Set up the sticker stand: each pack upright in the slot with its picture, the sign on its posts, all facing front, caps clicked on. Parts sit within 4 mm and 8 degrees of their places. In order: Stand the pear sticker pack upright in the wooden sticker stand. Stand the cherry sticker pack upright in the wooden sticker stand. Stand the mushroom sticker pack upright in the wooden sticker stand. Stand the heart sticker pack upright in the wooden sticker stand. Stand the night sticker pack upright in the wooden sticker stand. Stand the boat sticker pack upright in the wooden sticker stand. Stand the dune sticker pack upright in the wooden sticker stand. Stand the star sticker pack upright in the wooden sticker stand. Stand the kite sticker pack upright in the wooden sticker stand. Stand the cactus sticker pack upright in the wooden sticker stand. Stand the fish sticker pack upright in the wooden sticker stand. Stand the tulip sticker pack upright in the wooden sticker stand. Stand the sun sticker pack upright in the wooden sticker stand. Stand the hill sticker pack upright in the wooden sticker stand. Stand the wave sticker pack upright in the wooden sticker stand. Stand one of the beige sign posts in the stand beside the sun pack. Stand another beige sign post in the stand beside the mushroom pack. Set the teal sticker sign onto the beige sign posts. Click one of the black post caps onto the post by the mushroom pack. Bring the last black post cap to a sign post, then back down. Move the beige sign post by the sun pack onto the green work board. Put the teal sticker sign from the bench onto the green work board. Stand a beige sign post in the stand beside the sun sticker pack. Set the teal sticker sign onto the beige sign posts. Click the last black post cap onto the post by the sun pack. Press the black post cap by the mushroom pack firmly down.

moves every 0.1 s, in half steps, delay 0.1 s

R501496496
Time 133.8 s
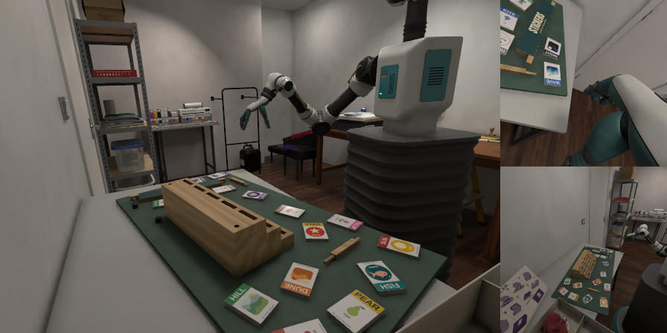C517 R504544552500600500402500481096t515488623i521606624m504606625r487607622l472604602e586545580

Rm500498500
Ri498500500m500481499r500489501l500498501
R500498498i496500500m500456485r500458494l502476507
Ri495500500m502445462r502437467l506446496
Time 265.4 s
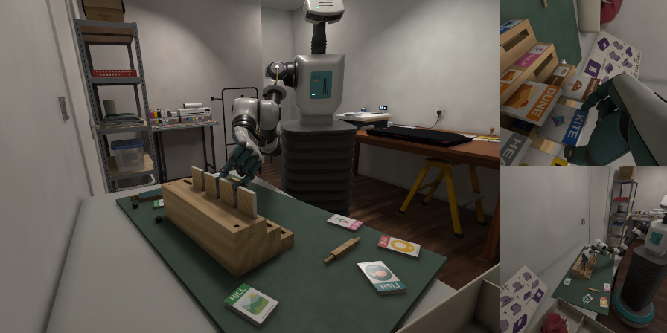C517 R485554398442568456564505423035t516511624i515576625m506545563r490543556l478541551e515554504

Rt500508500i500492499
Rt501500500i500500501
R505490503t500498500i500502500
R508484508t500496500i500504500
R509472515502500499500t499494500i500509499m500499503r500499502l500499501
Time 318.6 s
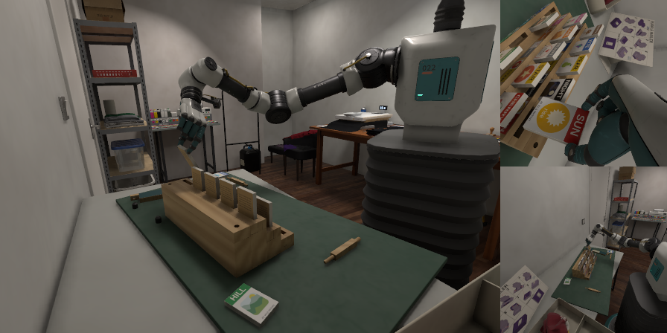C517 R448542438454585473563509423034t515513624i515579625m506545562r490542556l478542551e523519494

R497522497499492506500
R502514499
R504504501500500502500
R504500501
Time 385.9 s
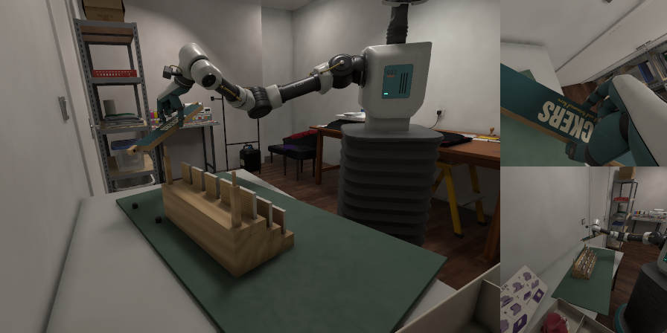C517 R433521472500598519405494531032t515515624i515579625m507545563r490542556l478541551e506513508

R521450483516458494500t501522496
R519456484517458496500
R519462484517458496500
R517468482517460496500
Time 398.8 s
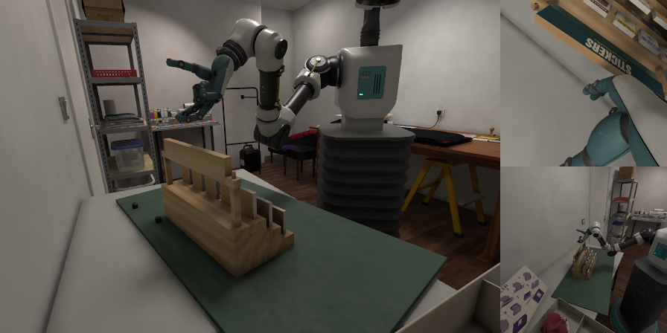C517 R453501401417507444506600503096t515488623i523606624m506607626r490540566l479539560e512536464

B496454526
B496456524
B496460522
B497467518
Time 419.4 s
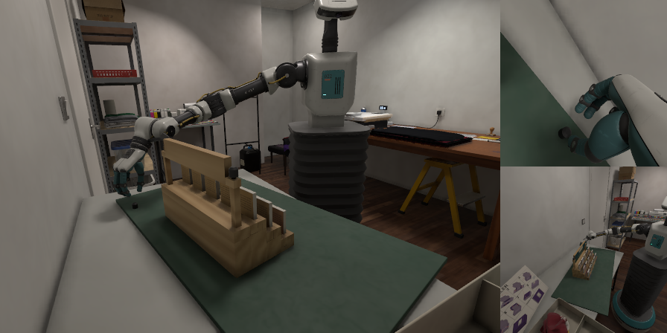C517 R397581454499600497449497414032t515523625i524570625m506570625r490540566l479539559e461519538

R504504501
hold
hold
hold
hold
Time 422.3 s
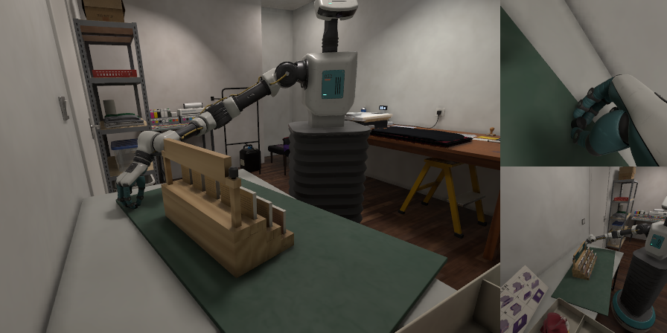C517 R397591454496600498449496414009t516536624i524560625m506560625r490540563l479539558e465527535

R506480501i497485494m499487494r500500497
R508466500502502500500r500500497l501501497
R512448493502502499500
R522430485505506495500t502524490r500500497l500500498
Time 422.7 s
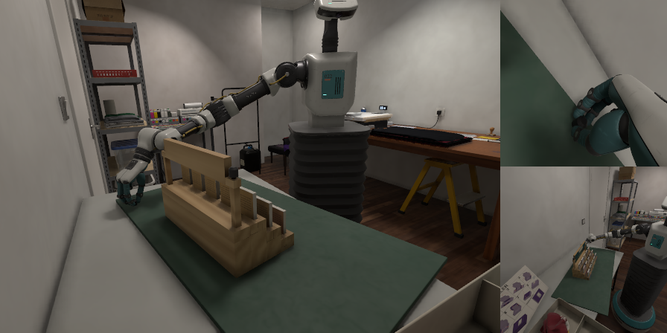C517 R398585454496600500448498415008t516536624i523560625m505559624r490540560l479540554e463524537

R533414475508512494500m501489495l500500498
R546402466512518495500t501524490r500501497l500500498
R556392461514524495500
R564386461511526497500
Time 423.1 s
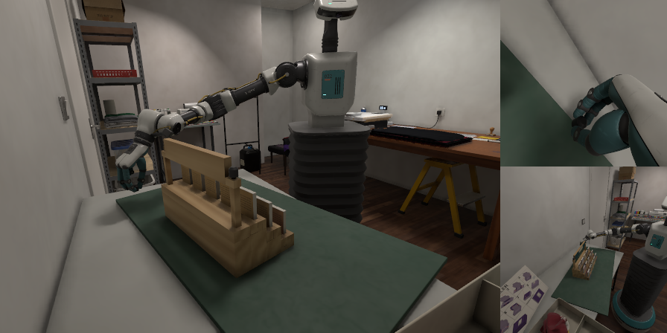C517 R405569448500600506439505421008t516536624i523560625m506559625r490541558l479540552e461518536

R567386464506526500500r499501499l500501499
R570386470501526502500
R571386473497528505500t500525490i498486495
R570386479492528506500r500501499l500501499
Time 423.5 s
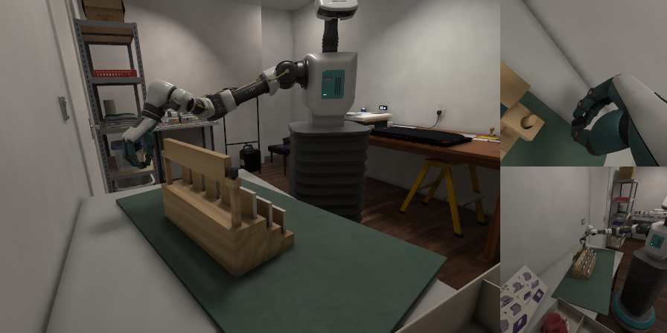C517 R418547442500600508426505433008t516536624i524560625m506559625r490542557l478541552e461519530

R571392481488528507500
R571412487488522505500
R568438491489516503500
R551468495494510500500
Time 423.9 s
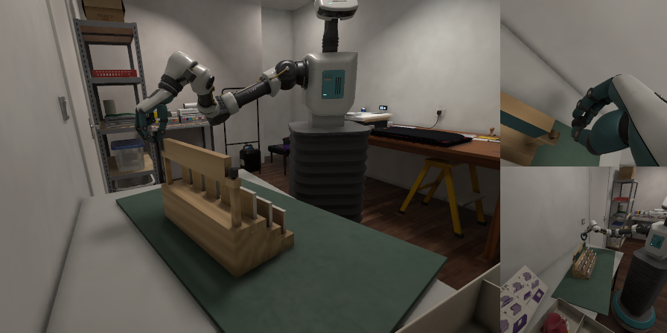C517 R433529438496600499416496446008t515536624i524559625m506559625r490543556l478542551e464522522

R532490498496506501500t500524489i497487495
R515502500
R506506501
hold
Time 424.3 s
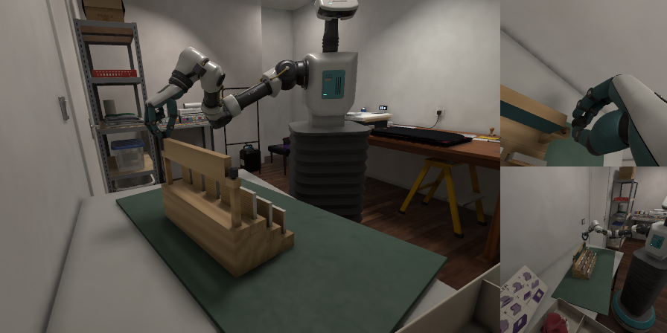C517 R435530438496600498415495448008t515537624i524559625m506560625r490543556l478542551e466524521

hold
hold
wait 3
R502498499
hold
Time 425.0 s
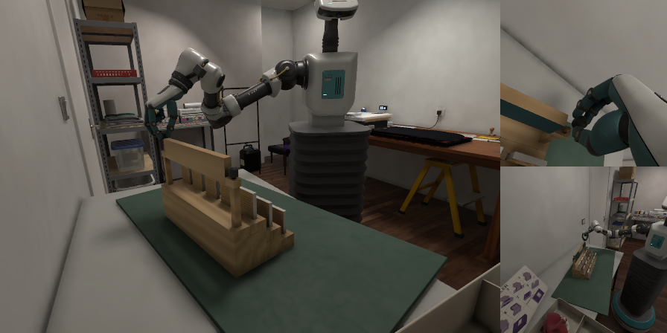C517 R435530438496600498415496447008t515537624i524559625m506560625r490543556l478542551e466525522

hold
hold
R503500503494500500500
R505508503492500500500t502524490i497486495m499487494
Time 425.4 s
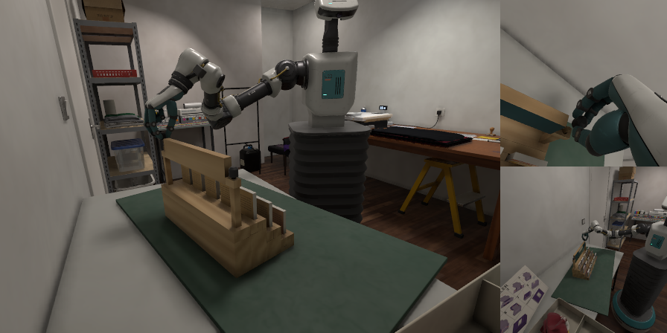C517 R435531438496600496415494448008t515537624i525559625m506560625r490543556l478542551e465524523

R505516503492500500500
R506520501
R504518499
R505514497
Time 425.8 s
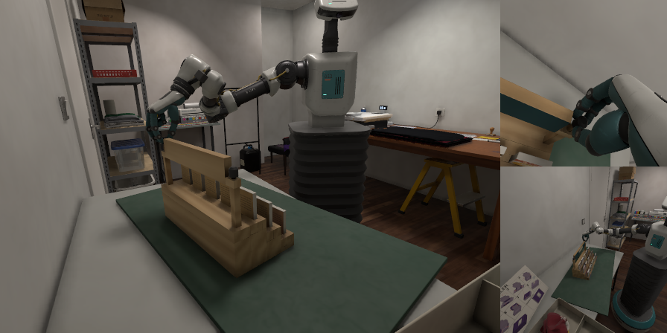C517 R435535438496600494415493448008t515537624i525559625m506560625r490543556l478542551e462520530

R503512497
R502508499
R502504500t502523491
hold
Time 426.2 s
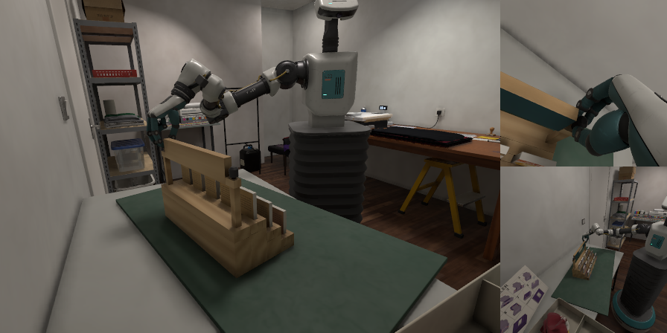C517 R436537438496600494415493448008t515537624i525559625m506559625r490543556l478542551e462521530

hold
hold
R502504500
R502512500t503522491i497488495m500489495
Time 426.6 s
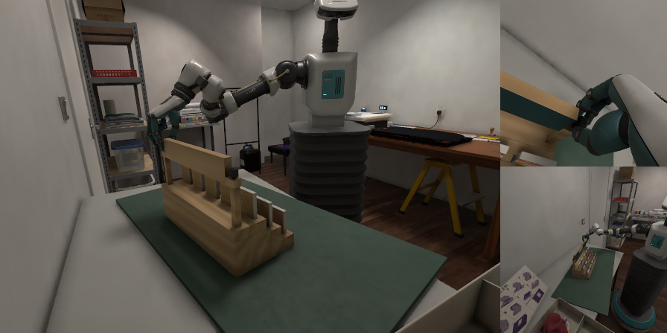C517 R436537438496600493415493448008t514536624i525558625m506559625r490543556l478542551e462520530

R502518500
R504518499
hold
Rt503523490i496487495m500488495
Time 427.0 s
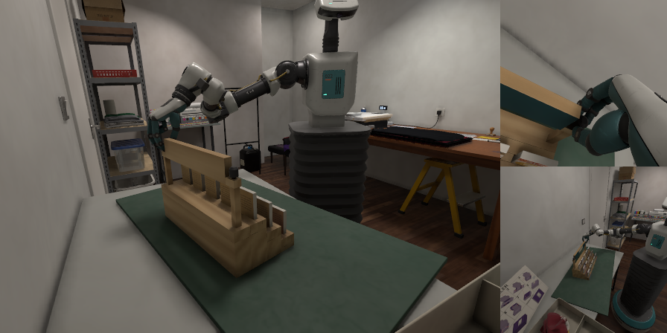C517 R436539438495600493415492448007t514537624i525558625m506559624r490543556l478542551e462521531

R500500498t504524489m500488494
R500488498
R502484499t504526489i497486494m499487494
R504482499i497485494
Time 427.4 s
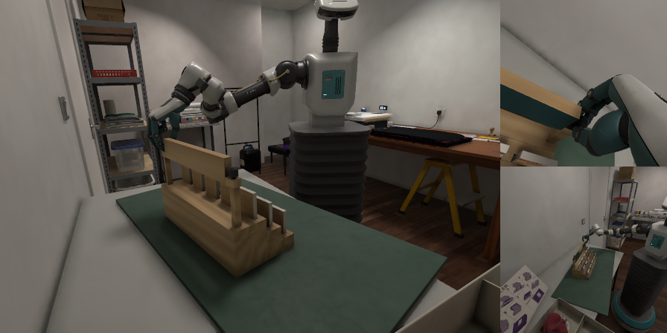C517 R435538438496600494415494448007t515537624i524559625m506559624r490543556l478542551e462521530

hold
hold
hold
Rt503525489m500488494
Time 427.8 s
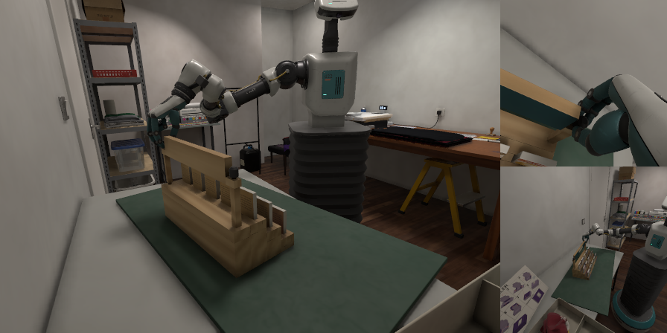C517 R436537438496600494415493448007t515537624i523559625m506559624r490543556l478542551e462521530

hold
R500490502t503524490i498486494m500489495
R499480504500502498500
R497462503
R500442500500502500500
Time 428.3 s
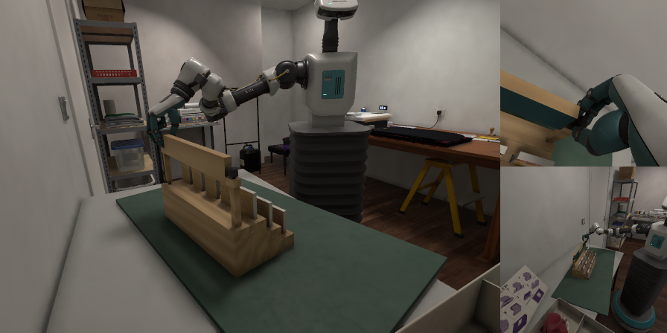C517 R435534439497600494414494449007t515537624i524558625m506559625r490543556l478542551e461519530

R503436497500500502500
R507448496500498502500
R506466500500498502500
hold
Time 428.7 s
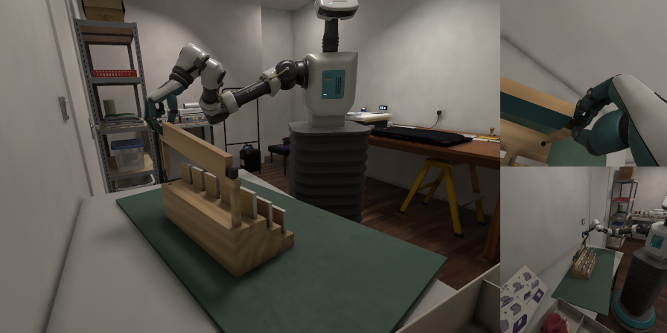C517 R436525437497600494415494448007t516536624i525559625m506558624r490543556l478542551e463520524

hold
R499490506t501523490m499490495
hold
hold
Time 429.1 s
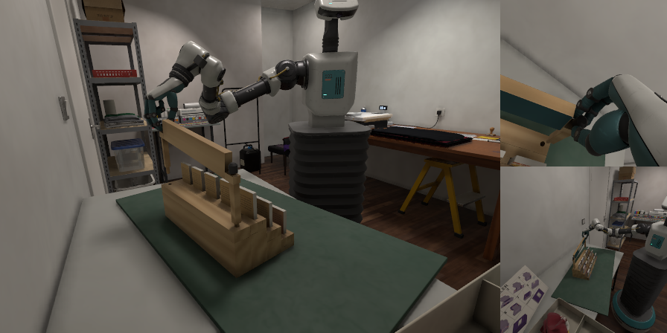C517 R436525438497600493415494447007t516537624i525559625m506558624r490543556l478542551e463520524

B500500499
Rt502524490m500489495 B500500491
B499501474
B499502455
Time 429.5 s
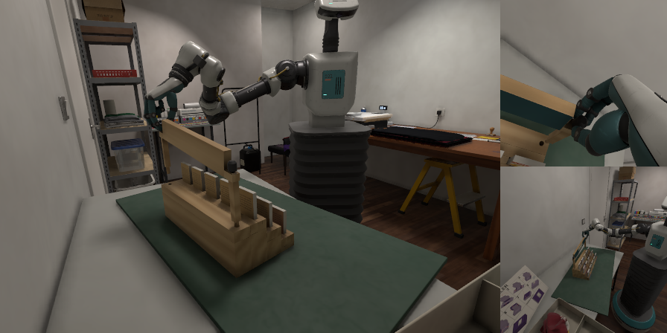C517 R431525445496600494413494452007t516537624i525559625m506558624r490543556l478542551e463520527

B499502444
B499502444
B499502452
R503498497 B499502467
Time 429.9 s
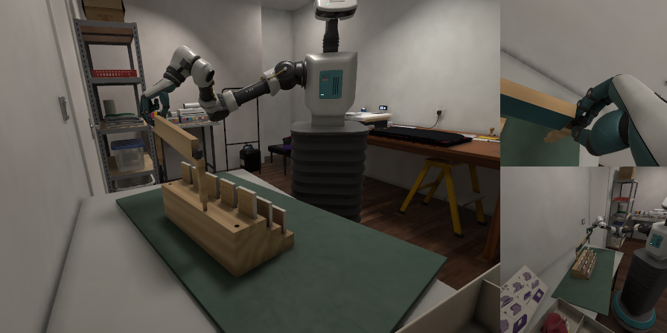C517 R419524470495600494406493465007t515537624i525559625m506558624r490543556l478542551e463520547

hold
hold
hold
hold
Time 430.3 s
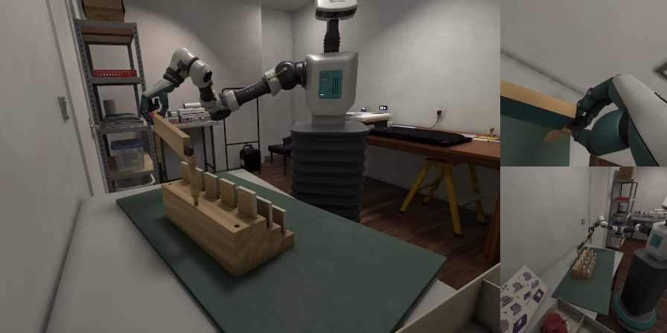C517 R419524471495600494406493466007t515537624i525559625m506558624r490543556l478542551e463520550

hold
hold
R508496492500498500500
R514498479498494500500
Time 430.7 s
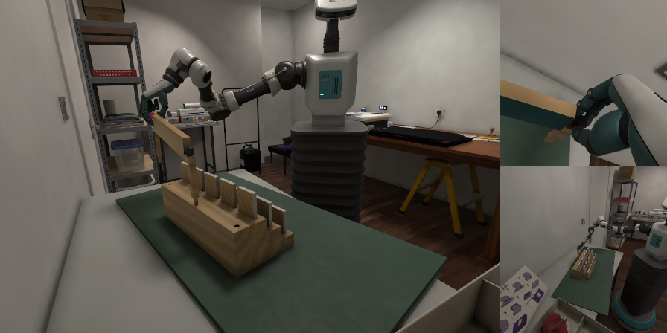C517 R419524471495600494406493466007t515537624i525559625m506558624r490543556l478542551e463520549

R524504455497490497500
R533506434497486497500
R546508409499482496500t501523490i496486494m500490495
R554506394503480497500
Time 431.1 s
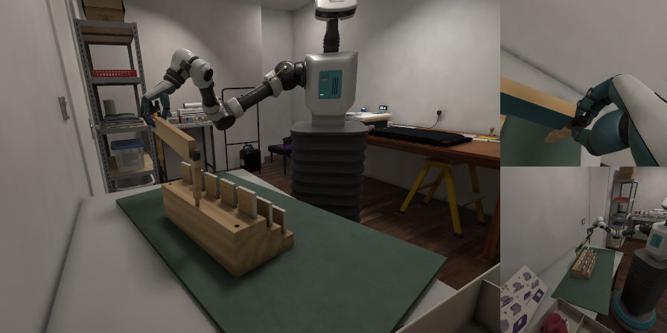C517 R424526460498600492409495458007t515537624i524559625m506558624r490543556l478542551e471531531

R557506393507482498500
R552508402509484498500t501525489i498485494m500489495
R539512429506490500500
R526514457504494501500
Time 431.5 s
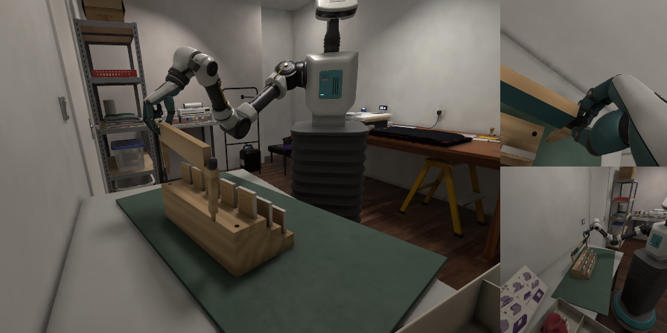C517 R434528440501600497414499448007t515536624i525559625m506558624r490543556l478542551e486534506

R512514485
R505508497500498500500
R502504500t502523490m499490495
hold
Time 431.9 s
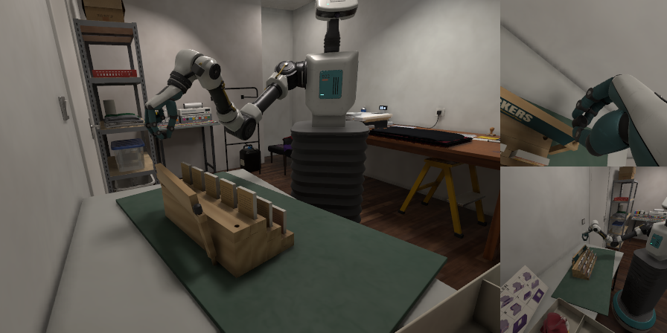C517 R435531438500600498415499447007t514537624i525558625m507559625r490543556l478542551e489534504

hold
hold
hold
hold
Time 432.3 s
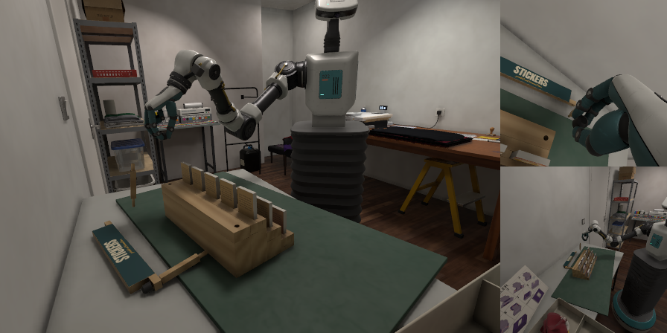C517 R435531438500600498415499447007t514537624i525558625m506559624r490543556l478542551e489535504

hold
R503496505
hold
hold
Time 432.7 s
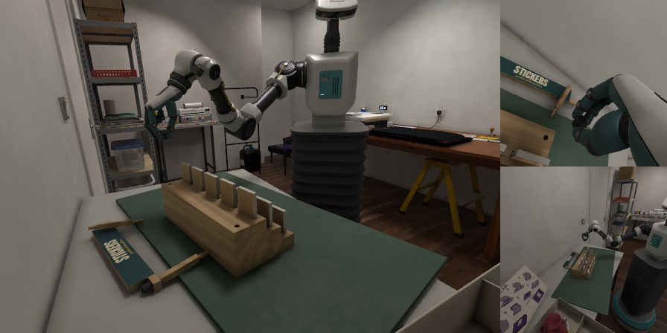C517 R435531439500600498415499447007t514537624i525558625m506559624r490543556l478542551e488535504

Rt503523490
hold
hold
R502500500498500500500
R502506500496500499500
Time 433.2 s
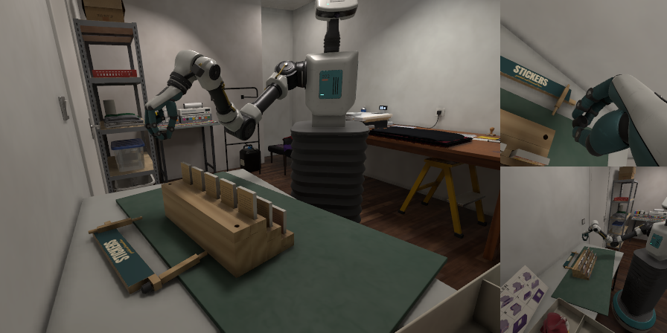C517 R435531438501600497415499447007t514537624i525558625m506559624r490543556l478542551e488535504

R501516502496500499500
R503520503
R503520503498500500500
R504514501t504523490
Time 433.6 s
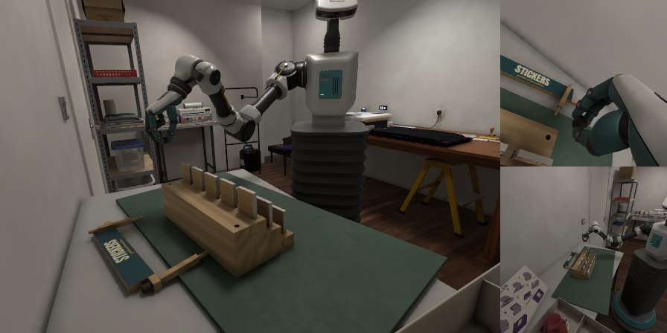C517 R435535439501600495415499447007t514537624i525558625m506559624r490543556l478542551e488537507

R502510500
R502508500
hold
Ri496485493
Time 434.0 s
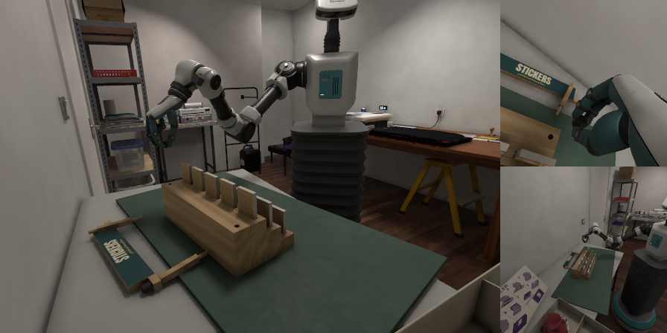C517 R435538438501600495415499447007t515537624i525558625m506558624r490543556l478542551e488538508

hold
R504496501
Rt504525489i496484493
hold
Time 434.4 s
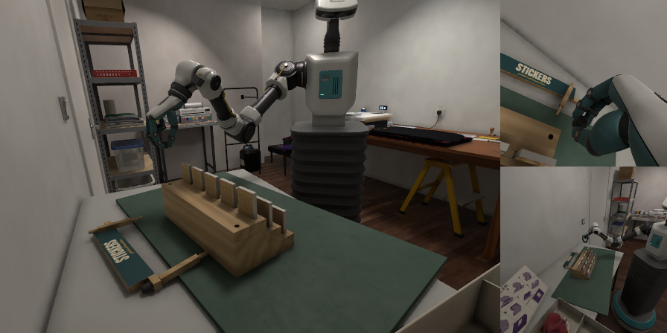C517 R435538438501600495415498447007t515536624i524558624m506558624r490543556l478542551e488538508

Rt504526488m500489495
hold
R504496501
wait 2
R502504500
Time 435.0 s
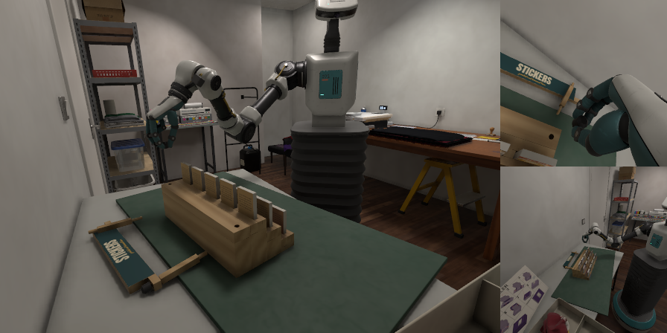C517 R435538438501600495415499447007t516536624i524559625m507558624r490543556l478542551e488538508

R502512500
R503518503
R503516503
R503510503
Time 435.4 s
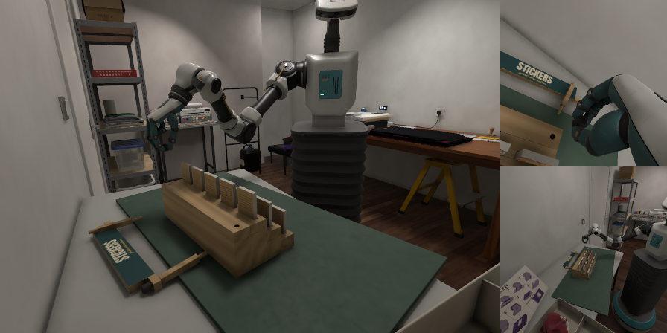C517 R435541438501600495415499447007t516536624i524559625m507558624r490543556l478542551e489540510

R502500500
R502484500
R504470501
R504468501
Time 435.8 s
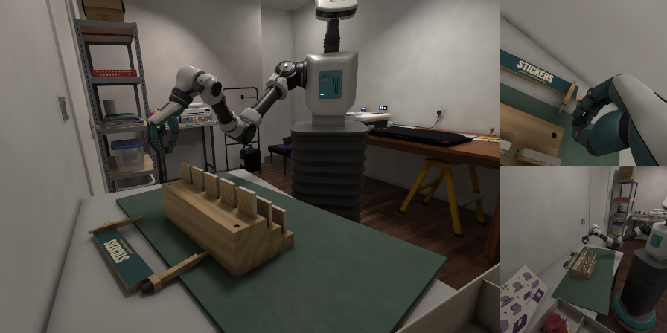C517 R435540438501600495415499447007t516536624i524559625m507558624r490543556l478542551e489539509

R503478503
hold
hold
hold
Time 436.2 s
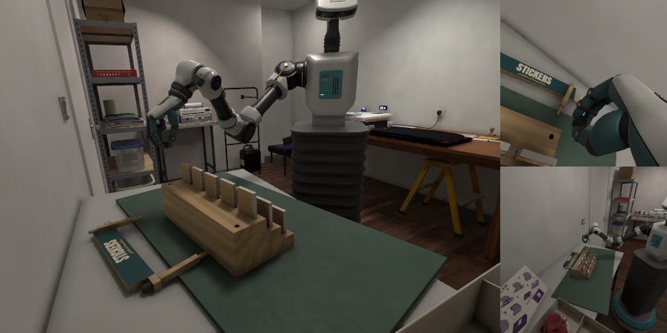C517 R435537438501600495415499447007t516536624i524559625m507558624r490543556l478542551e488538508

R502490500
R504482501
R504474501
R504470501
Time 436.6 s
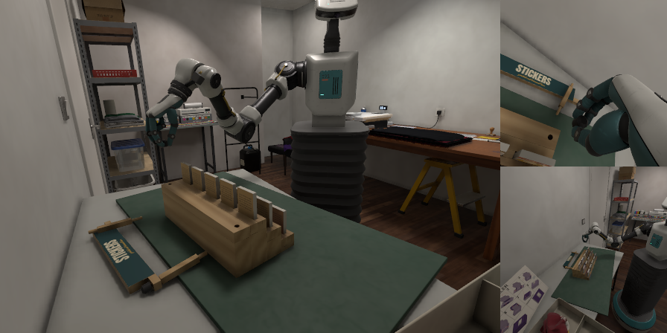C517 R435535438501600495415498447007t516536624i524559625m507558624r490543556l478542551e488537507

R504472501
R504476501
hold
R501492502
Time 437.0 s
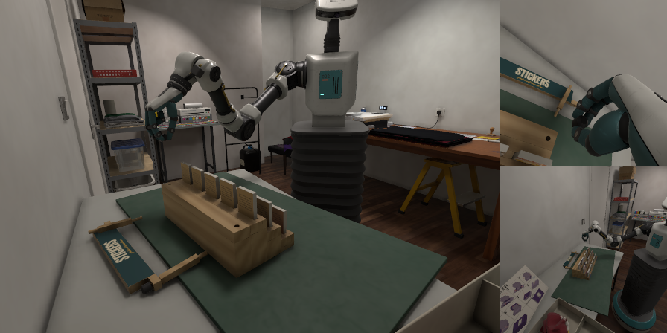C517 R435531438501600495415498447007t516536624i524559625m507558624r490543556l478542551e488535505

Rt503526489m499490496
hold
hold
R504500501500500502500
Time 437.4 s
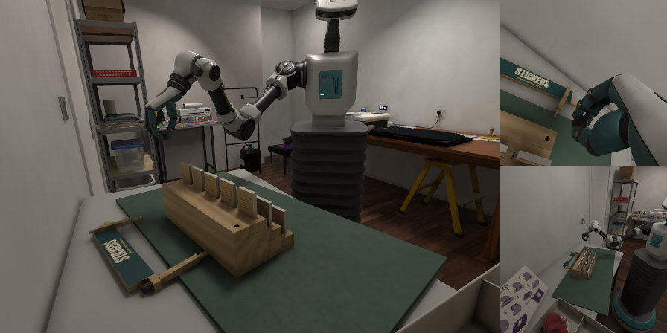C517 R435531438501600495415499447007t515536624i524558625m506558624r490543556l478542551e488535506

R504504501497500503500t503525489
R504514501
R501520502t502524490i497485494m500491496
R501520502
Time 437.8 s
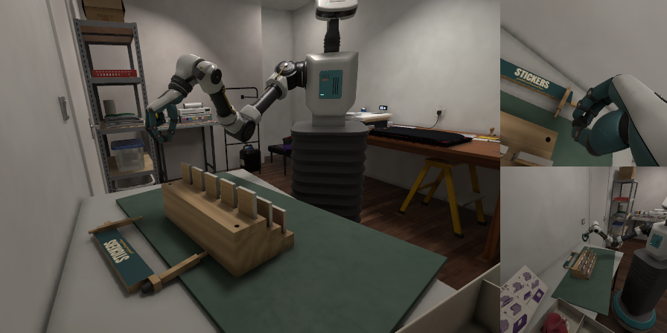C517 R435534438500600494415497447007t515536624i524558625m506558625r490543556l478542551e488537508

R501514502
R504510501
R504506501t502523491m499491496
hold
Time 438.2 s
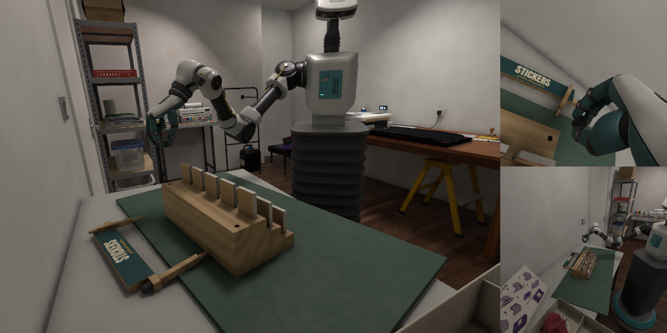C517 R435537438500600494415497447007t515536624i525558625m506558625r490543556l478542551e488539509

hold
hold
R502510500t503521491i496487494m500492496
R502524500
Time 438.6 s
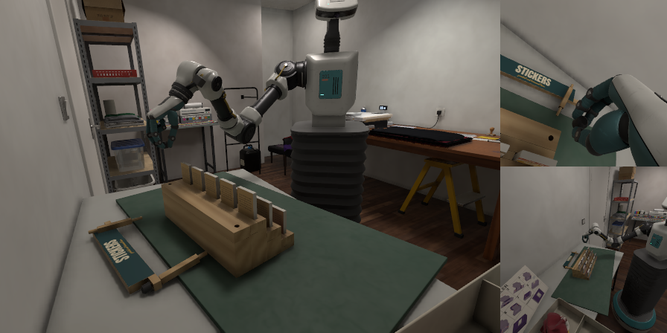C517 R435538438500600494415497447007t515536624i524558624m506558625r490543556l478542551e488539509

R503532503
R503526503t503524490i497485494m500491496
R503514503t504527488i497483493m500490495
R502500500t504528488m500489495
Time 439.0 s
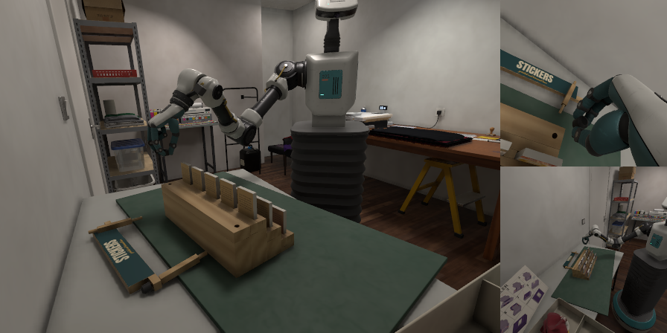C517 R435544438500600494415497447007t515536624i524558625m506558624r490543556l478542551e489542512

R502474500
R504454501t503527488
R504456501
R504474501t503525489m499490495
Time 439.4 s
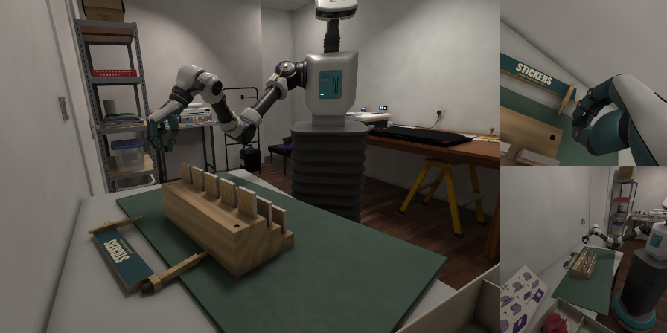C517 R435538438500600494415497447007t515536624i524559625m506558624r490543556l478542551e488539509

hold
Rt503524490i497484494m500491496
hold
hold
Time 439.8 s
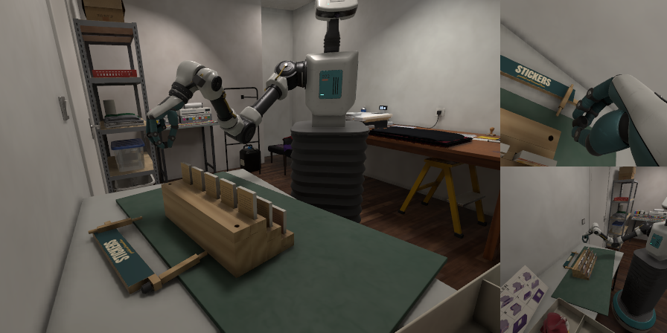C517 R435537438500600494415497447007t515536624i525558625m506558625r490543556l478542551e488539509

R503490503t502523490i496485493
R503482503t502522491i496486494m499492496
R501472502t502521492
R502468500
